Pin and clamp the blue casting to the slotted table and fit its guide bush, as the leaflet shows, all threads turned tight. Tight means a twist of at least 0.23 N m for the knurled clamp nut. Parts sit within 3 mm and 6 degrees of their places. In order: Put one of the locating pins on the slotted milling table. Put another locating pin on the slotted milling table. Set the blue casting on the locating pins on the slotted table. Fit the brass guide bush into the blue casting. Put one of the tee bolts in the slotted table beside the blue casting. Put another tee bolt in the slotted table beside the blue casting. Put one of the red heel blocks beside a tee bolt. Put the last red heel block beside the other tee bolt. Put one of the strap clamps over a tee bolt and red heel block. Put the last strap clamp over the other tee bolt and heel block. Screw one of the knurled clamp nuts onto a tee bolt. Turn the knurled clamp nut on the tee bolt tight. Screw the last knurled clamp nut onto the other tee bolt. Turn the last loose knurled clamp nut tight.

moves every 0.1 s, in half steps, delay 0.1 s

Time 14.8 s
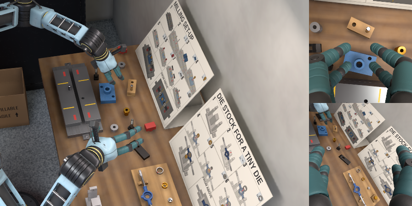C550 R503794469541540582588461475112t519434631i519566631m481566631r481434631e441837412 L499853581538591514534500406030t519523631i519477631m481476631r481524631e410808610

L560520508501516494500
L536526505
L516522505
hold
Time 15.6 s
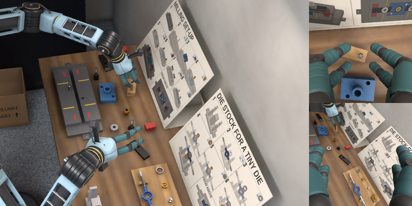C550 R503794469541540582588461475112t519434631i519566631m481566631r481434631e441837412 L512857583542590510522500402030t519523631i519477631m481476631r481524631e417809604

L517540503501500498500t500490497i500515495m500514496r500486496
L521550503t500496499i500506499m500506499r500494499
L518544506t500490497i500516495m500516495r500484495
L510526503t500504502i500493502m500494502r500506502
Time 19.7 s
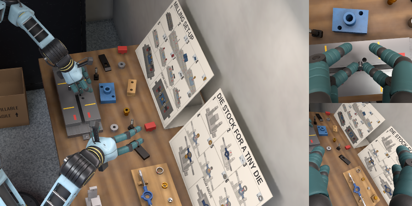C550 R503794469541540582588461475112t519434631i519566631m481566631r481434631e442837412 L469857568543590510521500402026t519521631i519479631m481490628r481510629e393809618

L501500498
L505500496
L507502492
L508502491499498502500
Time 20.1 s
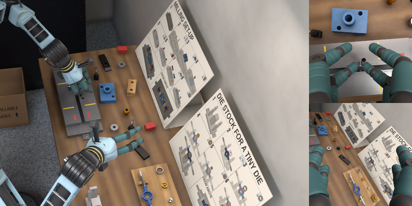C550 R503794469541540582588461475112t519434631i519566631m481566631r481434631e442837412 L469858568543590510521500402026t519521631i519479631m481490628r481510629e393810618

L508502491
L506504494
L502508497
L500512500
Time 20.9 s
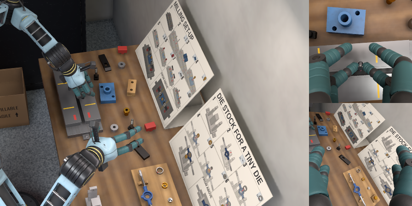C550 R503794469541540582588461475112t519434631i519566631m481566631r481434631e441837412 L471861566542590510522500402026t519521631i519479631m481490628r481510629e395811616

L498514499
L497514501
L497510501
hold
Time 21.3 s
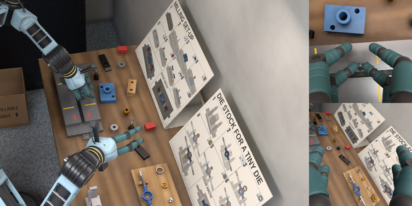C550 R503794469541540582588461475112t519434631i519566631m481566631r481434631e442837412 L471864566542590510522500402026t519521631i519479631m481490628r481510629e395812616

hold
Lm500497499r500503499
Lm500493498r500507498
hold
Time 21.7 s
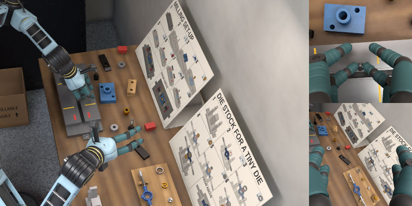C550 R503794469541540582588461475112t519434631i519566631m481566631r481434631e441837412 L471864566542590510522500402026t519521631i519479631m481489628r481512628e395812616

Lm500493498r500507498
Lm500490502r500510502
Lm500493503r500507503
Lm500497503r500503503
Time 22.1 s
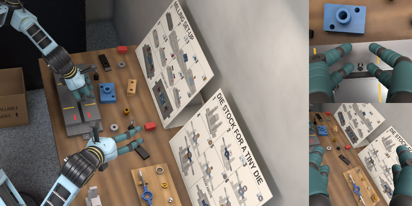C550 R503794469541540582588461475112t519434631i519566631m481566631r481434631e442837412 L471864566542590509522500402026t519521631i519479631m481480627r481521627e395813616

Lm500499503r500501503
hold
hold
L498472499t500513500i500487500m500488501r500512501
L502448501497496501500t500525500i500475500m500477500r500523500
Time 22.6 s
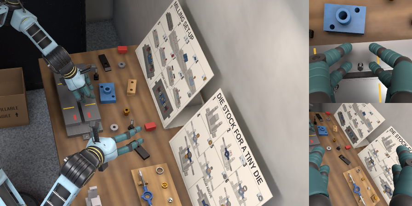C550 R503794469541540582588461475112t519434631i519566631m481566631r481434631e442837412 L471864566542590509522500402027t519521631i519479631m481477631r481523631e395813616

L513444510489480503500t500526500i500473500m500475500r500525500
L527460518479460508500
L538478527471438513500
L543488530467424517500
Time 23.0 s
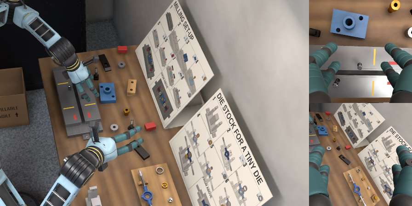C550 R503794469541540582588461475112t519434631i519566631m481566631r481434631e441837412 L474856568538592508536494407079t519548631i519453632m481453631r481547631e397811616

L544494528467416520500t500501500
L540496526469412521500
L539498525472410521500
L539498525476408521500
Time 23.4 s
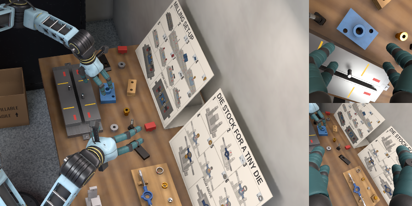C550 R503794469541540582588461475112t519434631i519566631m481566631r481434631e442837412 L481855573523597505577485438083t519549631i519451631m481451631r481549631e404812612

L540502526481408521500
L542506527484408523500
L539518525488416521500
L532528521493428519500
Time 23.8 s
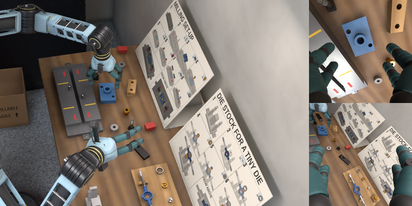C550 R503794469541540582588461475112t519434631i519566631m481566631r481434631e441837412 L488856577507600501599493488083t519549631i519451631m481451631r481549631e413813606

L520536514497454512500
L508536507
L501526503
hold
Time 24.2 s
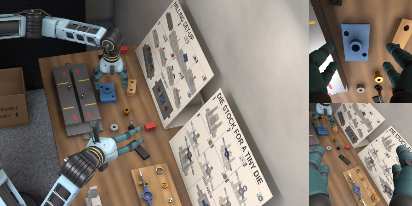C550 R503794469541540582588461475112t519434631i519566631m481566631r481434631e441837412 L492862579499600499599501515083t519549631i519451631m481451631r481549631e418814600

L497504501501500498500
hold
hold
L497518501
L496538502
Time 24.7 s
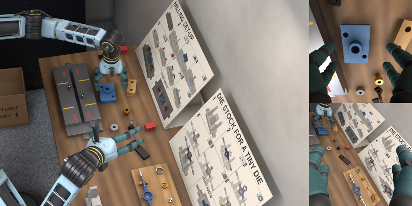C550 R503794469541540582588461475112t519434631i519566631m481566631r481434631e441837412 L492863579500600500599500515083t519549631i519451631m481451631r481549631e418814600

L496552502
L498554503
L497544501
L497534501
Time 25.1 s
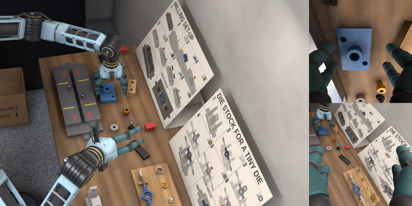C550 R503794469541540582588461475112t519434631i519566631m481566631r481434631e441837412 L492870580500600500599500515083t519549631i519451631m481451631r481549631e418817599

hold
hold
hold
L497500501
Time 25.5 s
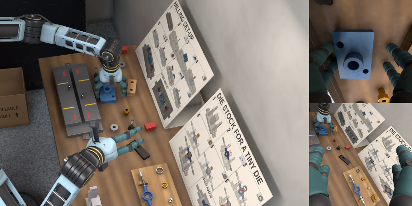C550 R503794469541540582588461475112t519434631i519566631m481566631r481434631e441837412 L492875580500600500599500515083t519549631i519451631m481451631r481549631e417818599

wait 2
Lt500489500i500511500m500512500r500488500
hold
Lt500489500i500511500m500512500r500488500
Lt500489500i500497500m500497500r500489500
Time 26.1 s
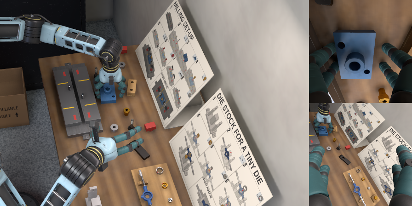C550 R503794469541540582588461475112t519434631i519566631m481566631r481434631e441837412 L491875580500600500599500515067t519540631i519457631m481457631r481540631e417818599

Lt500494499i500510499m500511499r500490499
Lt500485497i500528495m500528495r500475495
Lt500472490i500550482m500550482r500458482
Lt500470489i500550479m500550479r500455478
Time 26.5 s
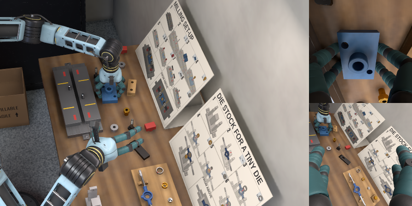C550 R503794469541540582588461475112t519434631i519566631m481566631r481434631e441837412 L491875580500600500599500515053t519532630i519463631m481463631r481532631e417818599

Lt500473491i500545483m500545482r500458481
Lt500476492i500541485m500542484r500462484
Lt500478493i500539487m500540486r500464486
Lt500479494i500537488m500538488r500466487
Lt500480494i500536489m500537488r500467488
Lt500480495i500535490m500536489r500468489
L498496499t500481495i500534490m500535490r500469489
L498484499r500468489
L497468501m500534490
L494444499500498500500
L486426496500496500500
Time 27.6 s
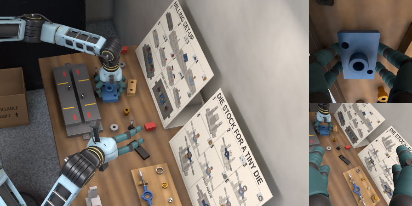C550 R503795469541540582588461475112t519434631i519566631m481566631r481434631e441837412 L492873580500600500599500515052t519531630i519463631m481464631r481531631e417818599

L468416491500492500500
L451420485500490500500
L429434479500488500500
L410452472500488500500
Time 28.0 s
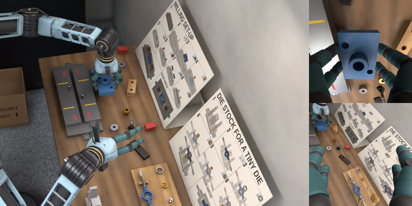C550 R503794469541540582588461475112t519434631i519566631m481566631r481434631e441837412 L486860578501600500598499519052t519531630i519463631m481464631r481531631e415815603

L394470468499488502500
L390480466499488502500e439496541
L395488469498490503500e444490537
L411494473498492503500
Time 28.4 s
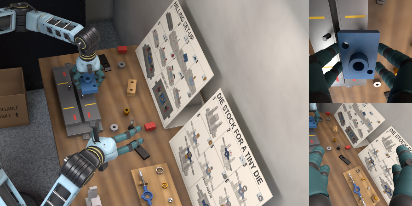C550 R503794469541540582588461475112t519434631i519566631m481566631r481434631e441837412 L467855573502600500596498527052t519531630i519463631m481464631r481531631e403814612

L441508482
L469520489
L489520496
L497510498
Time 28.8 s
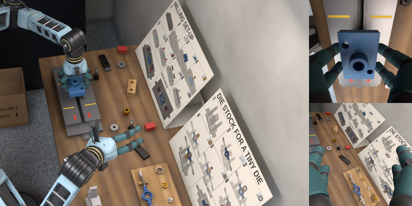C550 R503794469541540582588461475112t519434631i519566631m481566631r481434631e441837412 L460858570500600500596500529052t519531630i519463631m481464631r481531631e398814614

L498500499500500500500
hold
hold
hold
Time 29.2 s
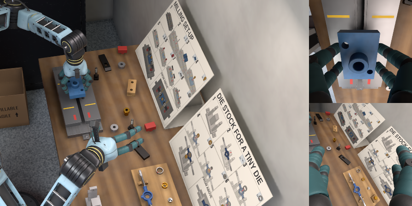C550 R503794469541540582588461475112t519434631i519566631m481566631r481434631e441837412 L460859570500600500596500529052t519531630i519463631m481464631r481531631e398815614

hold
L502498501
L502502501
L500506500
L498508499
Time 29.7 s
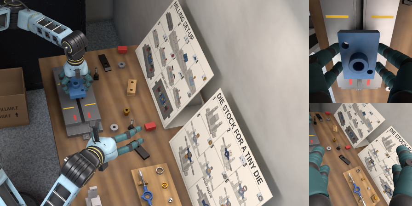C550 R503794469541540582588461475112t519434631i519566631m481566631r481434631e441837412 L461860571500600500596500529052t519531630i519463631m481464631r481531631e398815614

L498508499
L497510501
L496510500
L496510500
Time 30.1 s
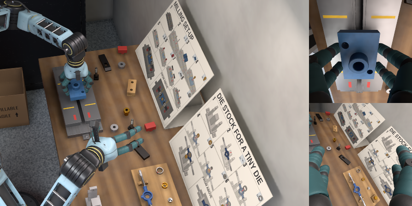C550 R503794469541540582588461475112t519434631i519566631m481566631r481434631e441837412 L461862571500600500596500529052t519531630i519463631m481464631r481531631e398816613

L498508499
L498508499
L498508499
L498510499
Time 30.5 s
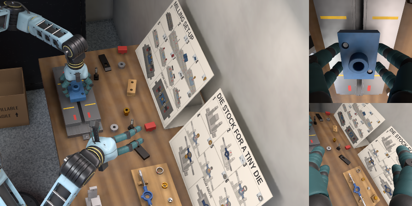C550 R503794469541540582588461475112t519434631i519566631m481566631r481434631e441837412 L461864571500600500596500529052t519531630i519463631m481464631r481531631e398817613

L498506499
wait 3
L496500500t500491498i500517497m500518497r500484496
Lt500499500i500499500m500499500r500499500
Lt500502500i500498500m500498500r500502500
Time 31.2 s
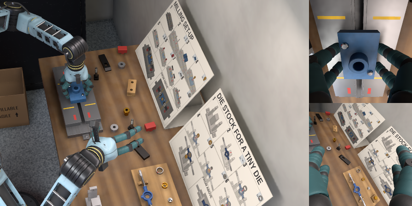C550 R503794469541540582588461475112t519434631i519566631m481566631r481434631e441837412 L461866571500600500596500529052t519531630i519463631m481463631r481531631e397817613

L498500499t500504500i500496500m500496500r500504500
Lt500511500i500490500m500490500r500512500
Lt500514501i500489500m500489500r500514500
Lt500509501i500495500m500495500r500510500
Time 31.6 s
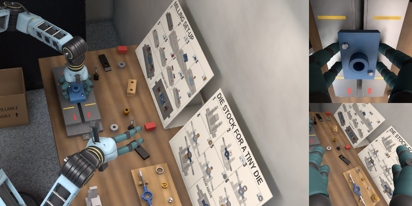C550 R503794469541540582588461475112t519434631i519566631m481566631r481434631e441837412 L461866570500600500596500529062t519537630i519459631m481459631r481536631e397817613

Lr500504500
Li500502500m500502500
Lt500499500
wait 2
L497478501
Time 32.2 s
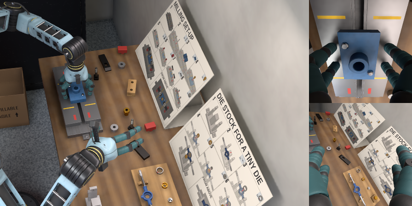C550 R503794469541540582588461475112t519434631i519566631m481566631r481434631e441837412 L461866570500600500596500529075t519545631i519454631m481454631r481546631e397817613

L500456500501504498500
L512434495502520492500
L528428488504540486500
L545438482505560480500
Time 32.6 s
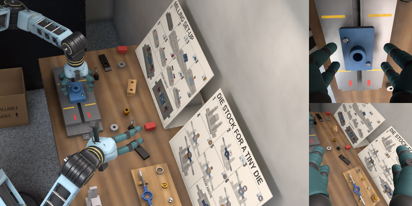C550 R503794469541540582588461475112t519434631i519566631m481566631r481434631e441837412 L462859570502600500597498523075t519545631i519454631m481455631r481546631e398815613

L560454477508572475500
L565470476512578475500
L568482475515582474500
L567490477518582478500
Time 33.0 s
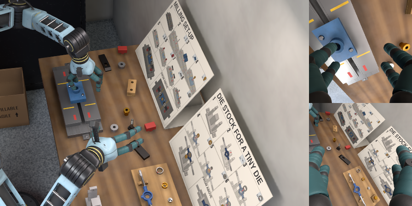C550 R503794469541540582588461475112t519434631i519566631m481566631r481434631e441837412 L472851566516599501597484481075t519545631i519454631m481455631r481546631e404812612

L564494477519582479500
L564498477522582483500
L566500478524582484500
L567504477525582485500
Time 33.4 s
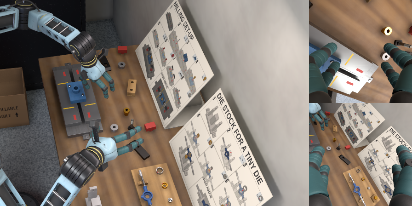C550 R503794469541540582588461475112t519434631i519566631m481566631r481434631e441837412 L486850562529596502570480431075t519545631i519454631m481455631r481546631e411810608

L569508478527582486500
L573514478530580485500
L575524479531576483500
L571536481528566484500
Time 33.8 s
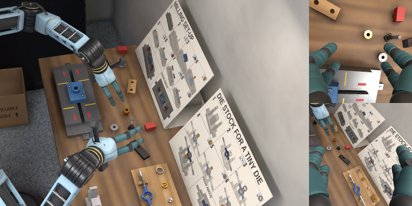C550 R503794469541540582588461475112t519434631i519566631m481566631r481434631e441837412 L497852558536593502535489407075t519545631i519454631m481455631r481546631e416809605

L561546487524554486500
L543546493515534490500
L527542497
L512526503
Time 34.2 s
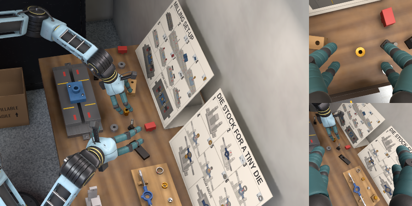C550 R503794469541540582588461475112t519434631i519566631m481566631r481434631e441837412 L507859556542591502505500400075t519545631i519454631m481455631r481546631e421809600

L503514502
hold
hold
hold
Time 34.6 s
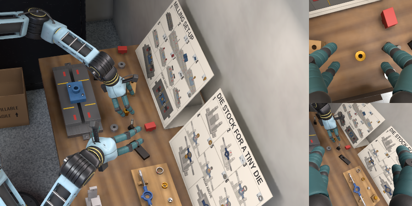C550 R503794469541540582588461475112t519434631i519566631m481566631r481434631e441837412 L509862556543590502505500400075t519545631i519454631m481455631r481546631e422810599

L497500501t500494500i500506500m500506500r500494500
L500506500t500488500i500512500m500512500r500488500
L508520502t500488500i500512500m500512500r500488500
L515536502t500488500i500512500m500512500r500488500
L518542501t500496500i500506500m500506500r500494500
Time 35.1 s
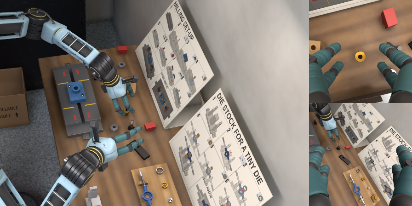C550 R503794469541540582588461475112t519434631i519566631m481566631r481434631e441837412 L509863556543590502505500400056t519535631i519463631m481463631r481537631e422811598

L516538500t500486497i500521495m500521495r500479495
L511524502t500496499i500506499m500506499r500494499
L503510502501502498500t500485496i500521494m500521494r500479494
L499502502t500504502i500494502m500494502r500506502
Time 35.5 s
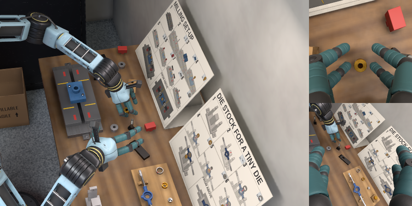C550 R503794469541540582588461475112t519434631i519566631m481566631r481434631e441837412 L512870556543590502505500400030t519524630i519478629m481478629r481522629e424813595

Lt500505502
Lm500489503r500511503
Lm500494501r500506501
Lm500509501r500491501
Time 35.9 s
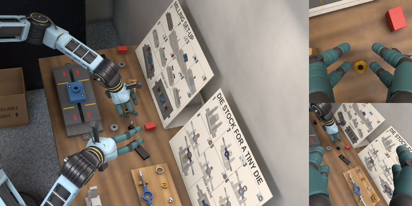C550 R503794469541540582588461475112t519434631i519566631m481566631r481434631e441837412 L512870556543590502504501400036t519527631i519474631m481474631r481526631e424813595

Lm500517496r500483496
Lm500517496r500483496
Lm500517494r500483494
Lm500516494r500484494
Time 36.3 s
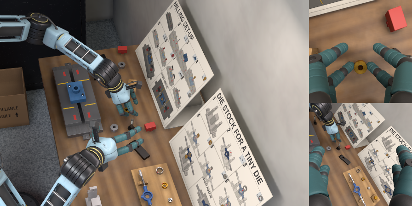C550 R503794469541540582588461475112t519434631i519566631m481566631r481434631e441837412 L513870556543590502504501400039t519528631i519472631m481482630r481518630e423813595

hold
hold
hold
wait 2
L497484501
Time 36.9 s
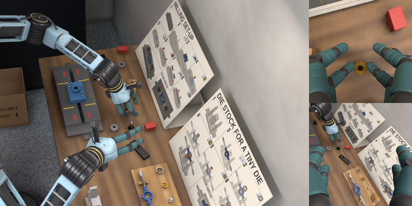C550 R503794469541540582588461475112t519434631i519566631m481566631r481434631e441837412 L513870556543590502504500400039t519528631i519472631m481483630r481517630e423813595

L497468501
L489446503500502500500
L476430505500506500500
L451424513499512502500
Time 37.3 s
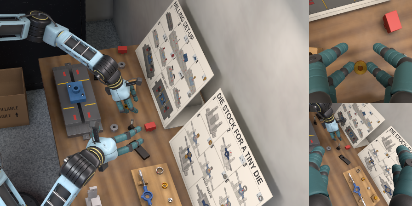C550 R503794469541540582588461475112t519434631i519566631m481566631r481434631e441837412 L512865556543590502503501400039t519528631i519472631m481483630r481517630e423812596

L425424521499518502500
L400440527499522502500
L387456531499526502500
L379472533501526503500
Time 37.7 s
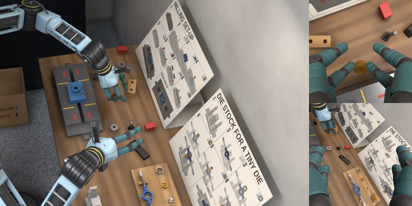C550 R503794469541540582588461475112t519434631i519566631m481566631r481434631e441837412 L500853560544590497493500400039t519528631i519472631m481483630r481517630e416807606

L374482533501528503500
L374486533499526502500
L377488532499524502500
L389490527499518502500
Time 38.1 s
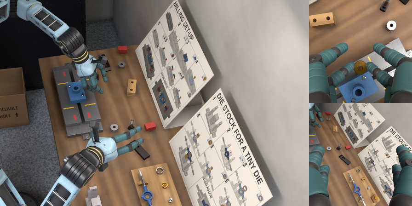C550 R503794469541540582588461475112t519434631i519566631m481566631r481434631e441837412 L479849565543590491478500402039t519528631i519472631m481483630r481517630e399804618

L405494523501514503500
L436508514
L468522507
L488524500
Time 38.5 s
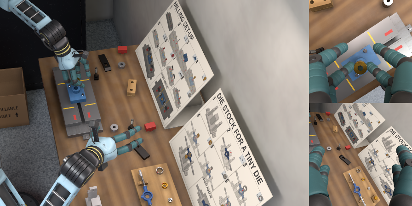C550 R503794469541540582588461475112t519434631i519566631m481566631r481434631e441837412 L464849569542590488471501404039t519528631i519472631m481483630r481517630e382799623

L497514501
hold
hold
hold
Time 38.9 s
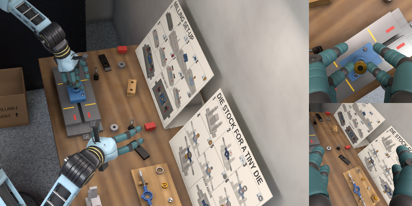C550 R503794469541540582588461475112t519434631i519566631m481566631r481434631e441837412 L464852569541590488470500404039t519528631i519472631m481483630r481517630e381799623

hold
L498500499
L501502498499500502500
L501506498500502504500
L499508497
